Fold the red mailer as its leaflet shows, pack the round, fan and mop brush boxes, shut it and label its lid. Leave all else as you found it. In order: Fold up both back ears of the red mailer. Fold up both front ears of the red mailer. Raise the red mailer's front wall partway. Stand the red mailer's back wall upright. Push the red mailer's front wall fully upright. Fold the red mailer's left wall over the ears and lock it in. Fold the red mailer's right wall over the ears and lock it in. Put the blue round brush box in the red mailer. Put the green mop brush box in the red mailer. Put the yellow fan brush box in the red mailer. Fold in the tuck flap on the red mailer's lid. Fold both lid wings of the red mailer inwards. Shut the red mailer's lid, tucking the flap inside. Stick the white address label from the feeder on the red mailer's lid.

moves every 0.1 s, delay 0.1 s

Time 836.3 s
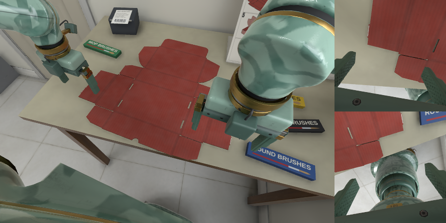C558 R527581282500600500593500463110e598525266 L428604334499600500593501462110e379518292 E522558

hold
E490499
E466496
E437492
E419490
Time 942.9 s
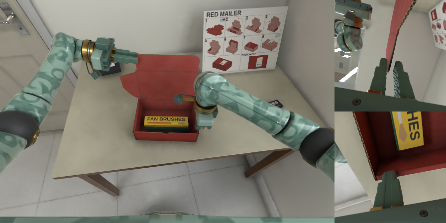C555 R527639325500600500502500600000e587590283 L474590361599517497502500600005e414583290 E500555

L500500500500500501497
hold
hold
hold
L500500501
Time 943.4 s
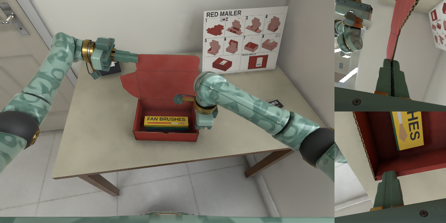C555 R527639325500600500502500600000e587590283 L474590361599517497503501600002e413583290 E500555

L500500501501500500500
L500500498506500500500
L500501495514499500500
L499502491525499499500
L499504488534499499500
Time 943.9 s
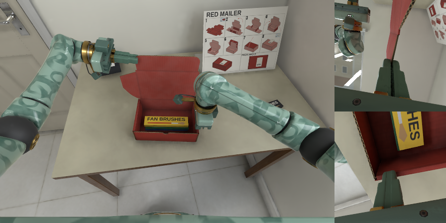C555 R527639325500600501502499600000e587590283 L474591358599517501502481598002e412587286 E500555

L499506486539500499500
L499508487540500499500
L499510489540500499500
L499512490540500499500e516524479
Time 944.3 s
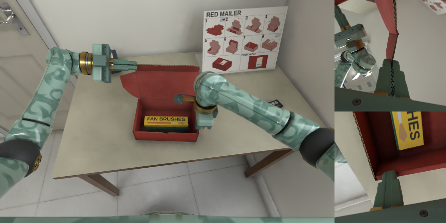C555 R527639325500600501502499600000e587590283 L474594353599513510502431573002e413598276 E500555

L499513492541499499500
L500514494541499499500
L500515497540500499500
L500515498540500500500
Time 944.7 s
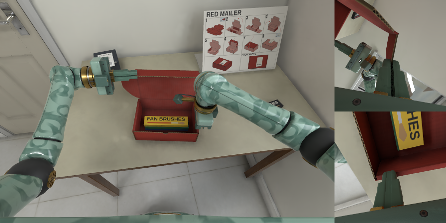C555 R527639325499600501502499600000e587590283 L474599349599503514500403523002e421605270 E500555

L499515501540499500500
L499515503540499499500
L499514505541498499500
L500513507541498500500e518494513
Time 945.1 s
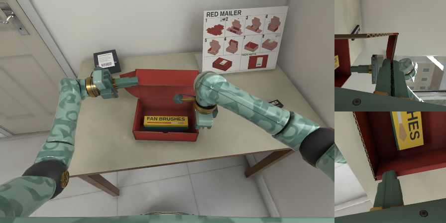C555 R527639325499600501502499600000e587590283 L474606350599493513498406466002e428606271 E500555

L500511510540498500500
L500510511538498499500
L499507509530498499500
L499503506520499499500
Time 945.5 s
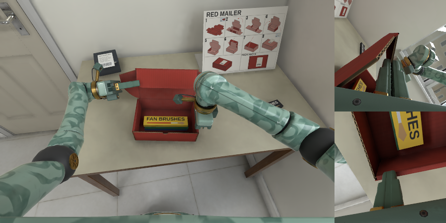C555 R527639325499600501501499600000e587590283 L474611353599487508498435424002e432600279 E500555

L499499502504499499500
L499495497489499500500
L499491493474500500500
L499487490463500500500
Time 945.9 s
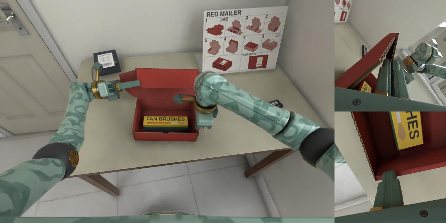C555 R527639325499600501501499600000e587590283 L475610352599489511499426432002e432602276 E500555

L499484490457501500500
L499482491456501499500e486508484
L499481494456501499500e484503491
L500482497458501500500e481498498
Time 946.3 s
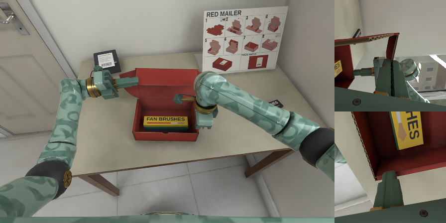C555 R527639325499600501502499600000e587590283 L474603350599499516500401490002e426607269 E500555

L500486499468501500500
L500490499478501499528
L500494499489501499500
L501497499496501499500
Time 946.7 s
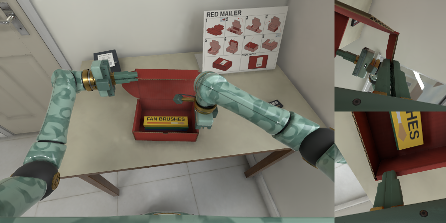C555 R527639325499600501502499600000e587590283 L474599350599504515501403524030e421605270 E500555

hold
hold
hold
hold
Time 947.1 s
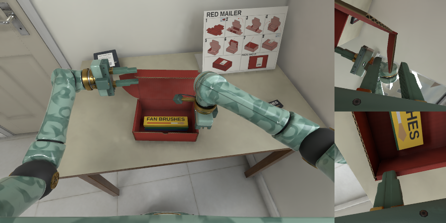C555 R527639325499600501502499600000e587590283 L474599349599504515500403525030e421605270 E500555

hold
hold
L501501501
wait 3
R503494498e501500500 L497499500
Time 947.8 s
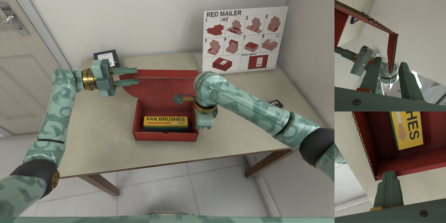C555 R527639325499600501502499600000e587590283 L474599350599504515500403525030e421605270 E500555

R507482499 L492499500
R517468503500500501500 L487499500
R528461506500500502500 L483500499501501501500
R535460508500500506500 L483500499506504503500
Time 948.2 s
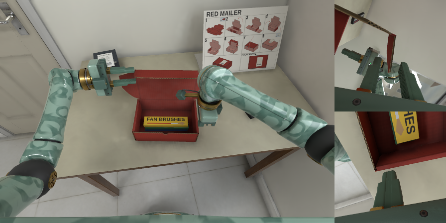C555 R532630325499600501502499600000e594584284 L470599350599504514500403525030e418604270 E500555

R536461511500500511510 L482501499512508507500
R528462520500500513500 L483501499519514511500
R519462530500500513523e509487502 L483500500524519514500
R510464538500500513500 L484499503527520516500
